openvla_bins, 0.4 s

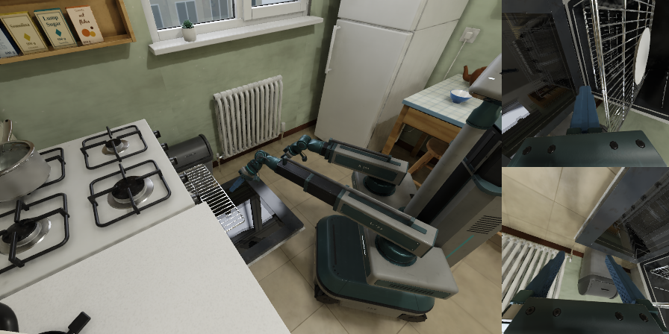R 176 -36 1417, -46 40 79, -53 59 -61, 80. L -99 118 1210, -66 70 27, -64 -35 -69, 0. Camera 1441, -2 -73 -68

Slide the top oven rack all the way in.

128 128 128 128 128 128 255 108 149 125 136 141 114 0
